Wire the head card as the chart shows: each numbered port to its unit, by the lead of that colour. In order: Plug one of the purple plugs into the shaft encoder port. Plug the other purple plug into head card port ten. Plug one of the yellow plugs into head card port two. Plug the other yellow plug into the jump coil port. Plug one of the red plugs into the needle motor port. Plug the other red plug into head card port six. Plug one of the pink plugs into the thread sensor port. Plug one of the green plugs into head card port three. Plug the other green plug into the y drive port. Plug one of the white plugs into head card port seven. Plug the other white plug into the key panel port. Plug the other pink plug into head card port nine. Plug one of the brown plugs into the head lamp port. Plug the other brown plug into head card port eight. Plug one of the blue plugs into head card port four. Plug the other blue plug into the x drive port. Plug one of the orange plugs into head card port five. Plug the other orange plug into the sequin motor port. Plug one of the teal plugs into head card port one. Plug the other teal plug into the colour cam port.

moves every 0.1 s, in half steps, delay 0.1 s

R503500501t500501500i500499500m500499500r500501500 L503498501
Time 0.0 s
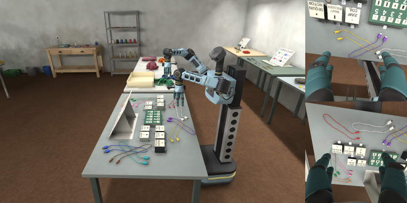C526 R536638683500600500508500400112t519434631i519566631m481566631r481434631e595598729 L548655570500600500492500600112t519566631i519434631m481434631r481566631e614612533

R501500506491502500500t500512500i500488500m500488500r500512500
R498500514475506500500
R492500524452508498500t500511500i500489500m500489500r500511500
R491500534433512497500t500510499i500490499m500490499r500510499
R489502540422514498500t500511500i500490500m500490500r500510500
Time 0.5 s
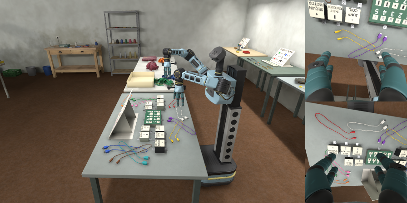C526 R535638684501599484505484401091t519447631i519554632m481554632r481446632e596601734 L548655570500600500492500600112t519566631i519434631m481434631r481566631e614612533

R489502540415516497500t500511500i500489500m500489500r500511500
R492502536413518498500t500512500i500489500m500489500r500511500
R493504533413518498500t500512500i500489500m500489500r500511500
R492504531415520497500t500512500i500489500m500489500r500511500 L502500499
R492504529414522495500t500505500i500489500m500489500r500511500
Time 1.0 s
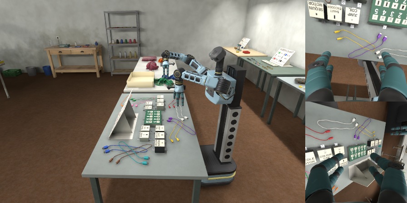C526 R533639690497573432494432427058t519465631i519539631m481539631r481461631e602618754 L548655570500600500492500600112t519566631i519434631m481434631r481566631e614612533

R492504529415524493500t500505500i500495500m500495500r500505500
R493504526415526493500t500503500i500495500m500495500r500505500
R492504524417530492500t500505499i500495499m500495499r500505499
R493504522417534489500t500511497i500484496m500484496r500516496
R493504522422538484500t500504499i500494499m500494499r500506499
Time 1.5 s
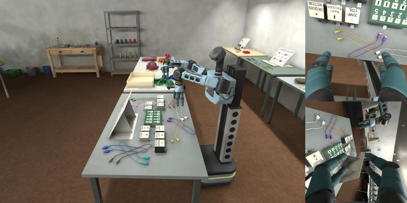C526 R530638695484523404481404480040t519473631i519529631m481529631r481471631e612636765 L548655570500600500492500600112t519566631i519434631m481434631r481566631e614612533

R495502521425542483500t500497501i500501501m500501501r500499501
R494502519430546478500
R493498517434552473500t500496501i500505501m500505501r500495501
R492498515442556467500
R491494514452560460500e568538505
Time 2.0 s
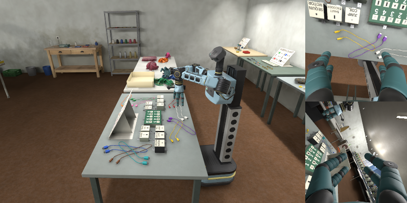C526 R528637700454479414470412537039t519472631i519527631m481527631r481473631e625646769 L548655571500600500492500600112t519566631i519434631m481434631r481566631e614612533

R490496512469562453500e560536502
R491494509484560448500
R490492507503558444500
R489492506520554442500e495476503
R487494505532548440500
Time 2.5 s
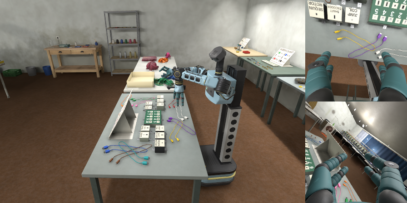C526 R524636703417490445467431564040t519472631i519528631m481528631r481472631e636652770 L548655570500600500492500600112t519566631i519434631m481434631r481566631e614612533

R488496502543540439500
R486498503547534435500
R485496506550528431500
R481496512541522427500
R478498518528516420500
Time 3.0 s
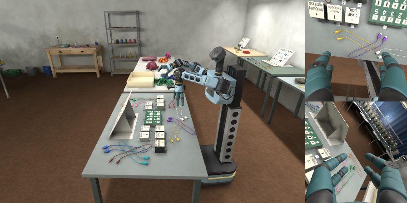C526 R519638706413541474452431554040t519472631i519528631m481528631r481472631e624643769 L548655570500600500492500600112t519566631i519434631m481434631r481566631e614612533

R474500527505508419500
R472502537482502419500e420442454
R471504544463498425500e436460459
R471510552450498431500
R469518557452504446500
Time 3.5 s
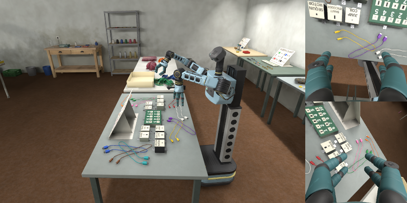C526 R514640713448581472424470557040t519472631i519528631m481528631r481472631e605630761 L548655570500600500492500600112t519566631i519434631m481434631r481566631e614612533

R469528561463512463500
R475528551478514480500
R485518532
hold
R501500502500502500500
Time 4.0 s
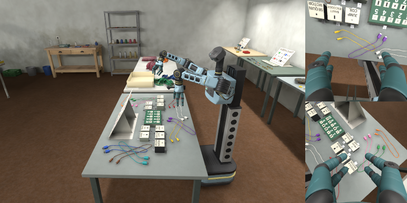C526 R509645723464583457424500565040t519472631i519528631m481528631r481472631e599630757 L548655571500600500492500600112t519566631i519434631m481434631r481566631e614613533

hold
hold
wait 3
R504496498
hold
hold
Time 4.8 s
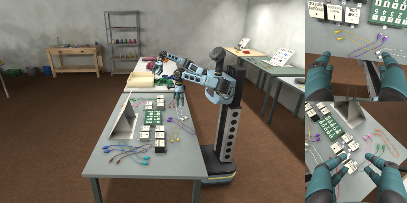C526 R509645723464583457424500565040t519472631i519528631m481528631r481472631e599630757 L548655570500600500492500600112t519566631i519434631m481434631r481566631e614612533

hold
hold
B503499499
B510497497
B520495494
R496504502 B531492490
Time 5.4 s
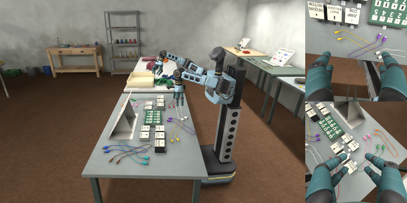C526 R509644724463583458424500565040t519472631i519528631m481528631r481472631e597630757 L547655571500600500493500600112t519566631i519434631m481434631r481566631e612613533

B540490487
B547487485
B551486483
B554485482
B555485482
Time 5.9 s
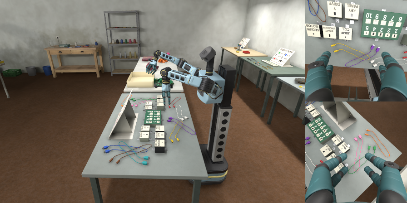C526 R491645735462583459427500569040t519472631i519528631m481528631r481472631e582630764 L522655580500600500497500600112t519566631i519434631m481434631r481566631e586613540

B554485483
B551486484
B546488485
B538490488
B529493491
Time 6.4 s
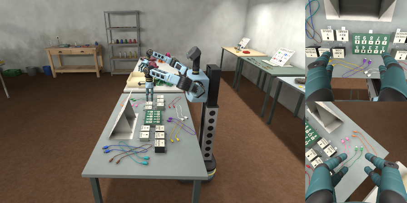C526 R469645751459583462432500573040t519472631i519528631m481528631r481472631e562630774 L491655595500600500503500600112t519566631i519434631m481434631r481566631e553612550

B519495494
B509498497
hold
hold
hold
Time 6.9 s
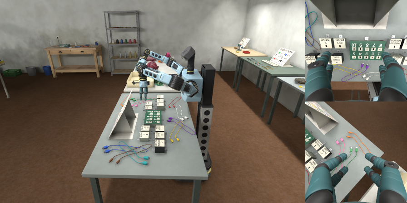C526 R463645756459583462433500574040t519472631i519528631m481528631r481472631e556630778 L481655600500600500505500600112t519566631i519434631m481434631r481566631e542613553

hold
hold
hold
hold
hold
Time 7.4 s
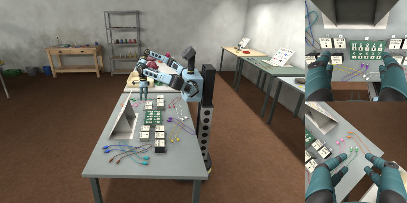C526 R462645756459583462433500574040t519472631i519528631m481528631r481472631e556630777 L481655599500600500505500600112t519566631i519434631m481434631r481566631e542612554

hold
hold
L479478499500500504500
L457452500500500509500
L427418502502500517500
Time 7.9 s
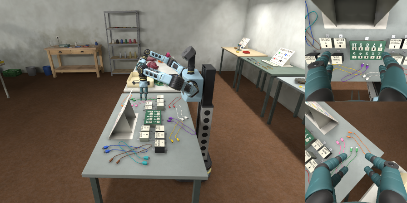C526 R463645756459583462433500574040t519472631i519528631m481528631r481472631e556630777 L481654599500600500505500600112t519566631i519434631m481434631r481566631e542612554

L408402505501500529500
L395408507503502548500
L391422507503502566500e500482518
L393422506504502572500e506486508
L395408506505502570500e503484514
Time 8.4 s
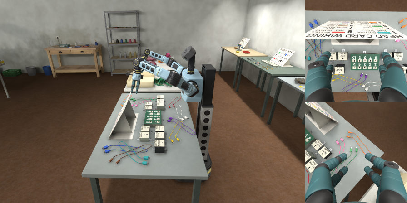C526 R463645756459583462433500574040t519472631i519528631m481528631r481472631e556630777 L462638600478598502506500600112t519566631i519434631m481434631r481566631e537608562

L403384504504502555500
L412370505502500538500
L430376505501500524500
L446398505499500516500
L468434503
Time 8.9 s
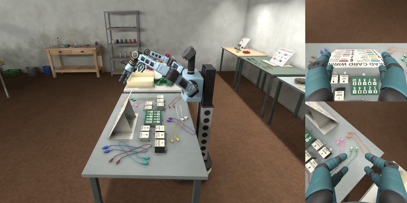C526 R463645755458583463433500574040t519472631i519528631m481528631r481472631e556630777 L441616601447585504506500600112t519566631i519434631m481434631r481566631e534603572

L486466498499500507500
hold
hold
hold
hold
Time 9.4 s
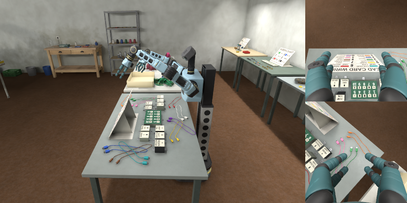C526 R463645756459583462433500574040t519472631i519528631m481528631r481472631e556630778 L437607602443582504507500600112t519566631i519434631m481434631r481566631e531602580

hold
hold
L505498497
hold
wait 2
L504500500
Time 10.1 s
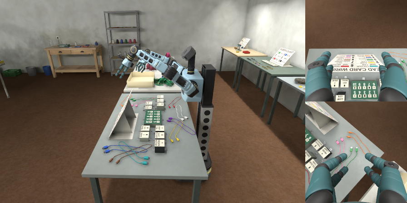C526 R463645756459583462433500574040t519472631i519528631m481528631r481472631e556630777 L437607602443582504507500600112t519566631i519434631m481434631r481566631e532601579

hold
hold
R504496498 L504498498
R504490498e496492497 L504492498e499492503
R504480498e496482497 L504482498e499482503
R502468499e496468497 L504470498e499470503
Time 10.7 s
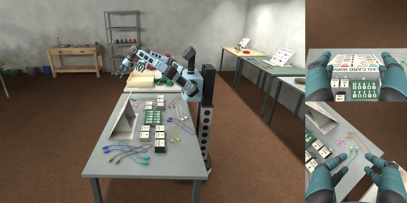C526 R463644756459583462433500574040t519472631i519528631m481528631r481472631e556630777 L437607602443582504507500600112t519566631i519434631m481434631r481566631e532601579

R504458498e496458497 L503458496e497460504
R503448496e496450497 L503448496e497452506
R503438496e494444497 L504438498e495446512
R502432499e493440495 L504432498e495444516
R502434499e494440497 L504436498e495446512
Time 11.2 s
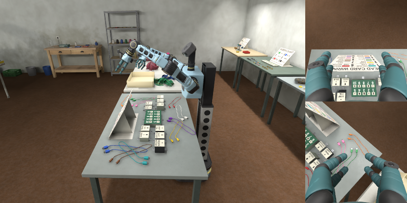C526 R463635756459583462433500574040t519472631i519528631m481528631r481472631e556622777 L437597602443582504507500600112t519566631i519434631m481434631r481566631e532593580

R502440499e496442497 L504442498e497446506
R503444496e496444497 L504446498e497448504
R503446496e497446499 L503448496e496448502
R503444496e497446499 L503446496e497448504
R504442498e496446497 L504444498e496446505
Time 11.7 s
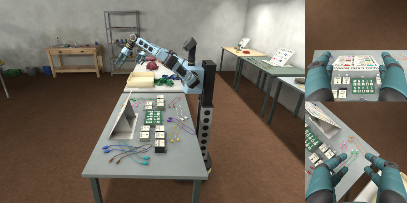C526 R463623756459583462433500574040t519472631i519528631m481528631r481472631e555610777 L437585602443582504507500600112t519566631i519434631m481434631r481566631e532581581

R502444499e496446497 L504444498e497446504
R502442499e496444497 L504442498e496446505
R502442499e496442497 L504442498e496446505
R503442496e496442497 L504444498e497446504
R503442496e496444497 L504444498e498446505
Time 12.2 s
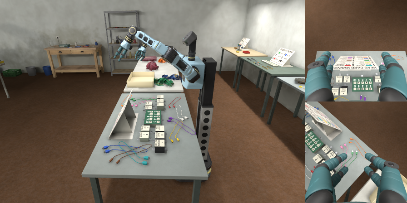C526 R463611756459583462433500574040t519472631i519528631m481528631r481472631e555599777 L437573602443582504507500600112t519566631i519434631m481434631r481566631e532570581

R504444498e496446497 L504446498e497446504
R504442498e496444497 L504444498e497446504
R504442498e496444497 L504444498e497446504
R504442498e496444497 L504442498e496446505
R504444498e496444497 L504444498e497446504
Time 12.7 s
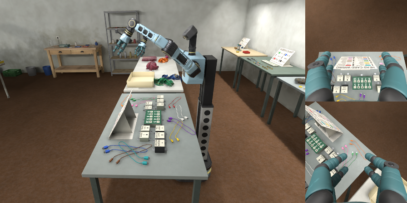C526 R463599756459583462433500574040t519472631i519528631m481528631r481472631e555587777 L437562602443582504507500600112t519566631i519434631m481434631r481566631e532559581

R504442498e496444497 L504444498e496446505
R503444496e496444497 L503446496e498446501
R503442496e496442497 L503444496e496446502
R503442496e496440497 L504442495e497444504
R504442498e496442497 L505442497e497446504
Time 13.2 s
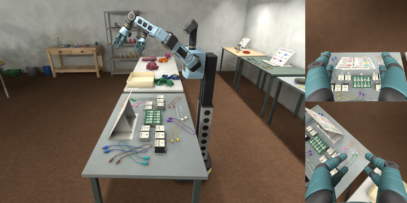C526 R463588756459583462433500574040t519472631i519528631m481528631r481472631e555576777 L437551602443582504507500600112t519566631i519434631m481434631r481566631e532547581

R504444498e496444497 L505446497e498446501
R504452498e497448499 L504452498e498448496
R504460498e498454501 L504462498e498454492
R504472498e498466501 L504472498e497468495
Le497484499
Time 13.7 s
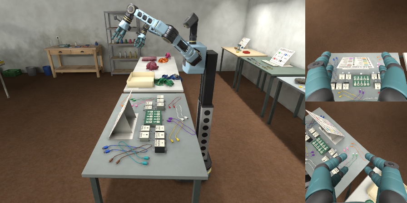C526 R463578756459583462433500574040t519472631i519528631m481528631r481472631e556565777 L437541602443582503506500600112t519566631i519434631m481434631r481566631e532536580

hold
hold
hold
B498502500
R503496496 B490508500
B479517500
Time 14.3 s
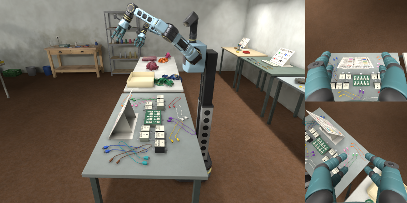C526 R463578756459583462433500574040t519472631i519528631m481528631r481472631e556563777 L437540602443582503507500600112t519566631i519434631m481434631r481566631e532533579

R511492490 B468527500
B459534500
B453538501
B452540501
B454538500
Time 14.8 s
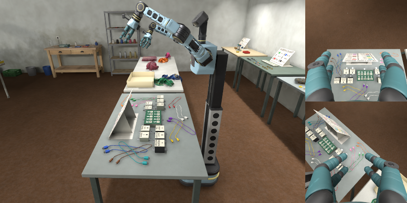C526 R482576738458583463433500574040t519472631i519528631m481528631r481472631e573563763 L457539583443582504506500600112t519566631i519434631m481434631r481566631e549533563

B459534500
B467527500
B478519500
B489508500
hold
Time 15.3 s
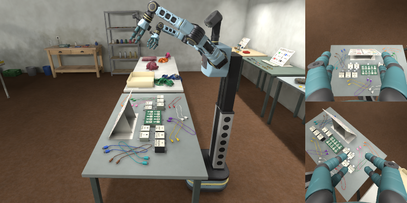C526 R498577722458583463433500574040t519472631i519528631m481528631r481472631e590563746 L473540568443582504507500600112t519566631i519434631m481434631r481566631e566534548

hold
hold
hold
hold
hold
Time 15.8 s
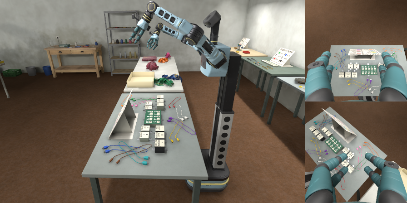C526 R497578724459583462433500574040t519472631i519528631m481528631r481472631e591563746 L472540570443582503506501600112t519566631i519434631m481434631r481566631e567534547

hold
hold
hold
hold
hold
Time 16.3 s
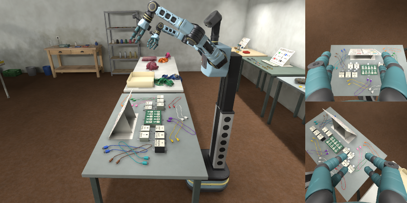C526 R497577723459583462433500574040t519472631i519528631m481528631r481472631e591563745 L472540569443582504506500600112t519566631i519434631m481434631r481566631e567534547

hold
L510528497497506495500t500495500i500505500m500505500r500495500
L514564502492514489500t500488500i500512500m500512500r500488500
L515612508488526481500t500488500i500512500m500512500r500488500
L518644513489534479500t500489500i500511500m500511500r500489500
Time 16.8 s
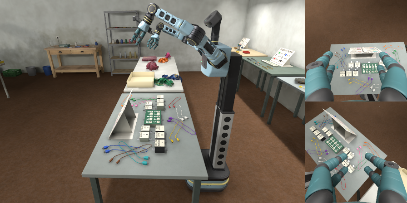C526 R498577723459583462433500574040t519472631i519528631m481528631r481472631e591563746 L474545570446584504511503599101t519558631i519441631m481441631r481559631e567534545

R501500497 L521664514492540477500t500489500i500511500m500511500r500489500
L524672515499542480500t500489500i500511500m500511500r500489500
L526672516504544482500t500489500i500511500m500511500r500489500e495564444
L528672515509542486500t500489500i500511500m500511500r500489500
L530672514515538494500t500489500i500511500m500511500r500489500
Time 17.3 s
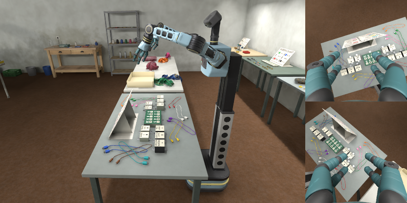C526 R498577723459583462433500574040t519472631i519528631m481528631r481472631e591563745 L477579574460591514538503592069t519542631i519456631m481456631r481544631e566545533

L529672512522534500500t500488500i500511500m500511500r500489500
L530672509533526507500t500488500i500512500m500512500r500488500
L531670507540520513500t500495500i500512500m500512500r500488500e532594431
L540666508546512519500t500495500i500505500m500505500r500495500e543590435
L554656517551506523500t500499499i500502499m500502499r500498499
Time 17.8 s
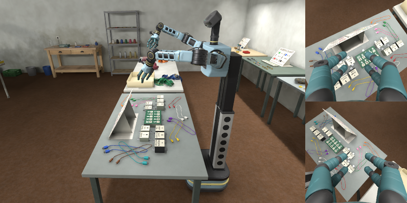C526 R498577723459583462433500574040t519472631i519528631m481528631r481472631e591563745 L483614577463585538557488582039t519527631i519472632m481472632r481528632e569562519

L586622534558500528500t500493498i500507498m500507498r500493498
L610580551564496532500t500499500i500502500m500502500r500498500
L601538546553492529500t500495499i500509498m500509498r500491498
L577514534540490520500t500502501i500500501m500500501r500500501
L550504521525490514500
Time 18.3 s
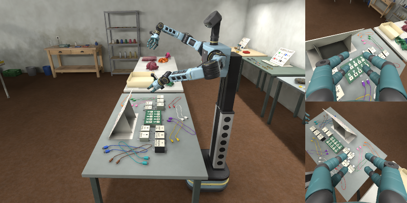C526 R498577723459583462433500574040t519472631i519528631m481528631r481472631e591563745 L499634585448556564560471574028t519522630i519478630m481478630r481522630e584578506

L537502519521492509500t500502501i500497501m500497501r500503501
L536502526520494508500
Re498500501 L538500525518494509500e527538491
Re498500501 L539498523516494510500e536556490
L537500515516490510500e543564491
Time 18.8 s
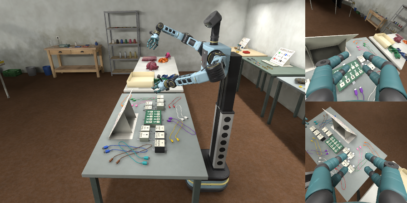C526 R497577723459583462433500574040t519472631i519528631m481528631r481472631e591563745 L506634590442543569559464572032t519524631i519476631m481476631r481524631e590580504

L537500515515490510500e541562497
L535502515514490509500e541566501
L532504517513490507500
L530504514513488507500
L529506512513486507500
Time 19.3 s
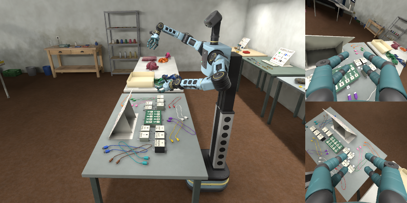C526 R498577723459583462433500574040t519472631i519528631m481528631r481472631e591563745 L513634594435533568556460572032t519524631i519476631m481476631r481524631e599593503

L530506509514486509500
L531506508513486507500
L531508508513486507500
L543530518511480508500
L558564528512470510500
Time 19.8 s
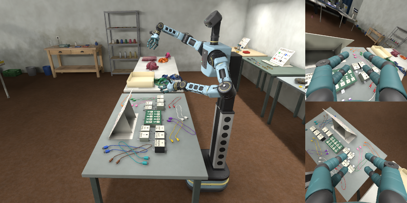C526 R498577723459583462433500574040t519472631i519528631m481528631r481472631e591563745 L519635597428524565552456574032t519524631i519476631m481476631r481524631e612610507

L562604533504460512500
L557636531492456511500
L547656530479458507500
L538666530471466501500
L534668530465474498500
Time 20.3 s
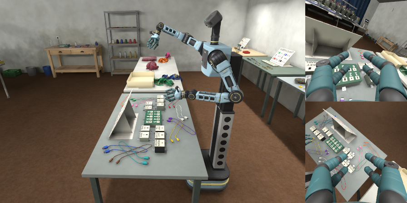C526 R498577724459583462433500574040t519472631i519528631m481528631r481472631e590563745 L529659602412519543534462586032t519524631i519476631m481476631r481524631e644635543

L530668527461482495500
L532668526458488497500e492512592
L533666528456494498500e469518561
L531650524459500499500e454522533
L525626518464504496500e449524511
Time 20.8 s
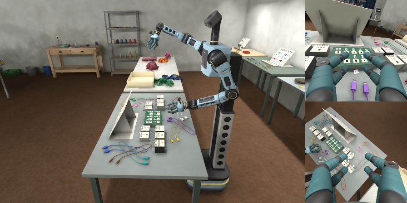C526 R498577723459583462433500574040t519472631i519528631m481528631r481472631e590563745 L534693608408529527524487596032t519524631i519476631m481476631r481524631e648639567

L516586510476504497500
L509548504487504496500
L504518500
hold
hold
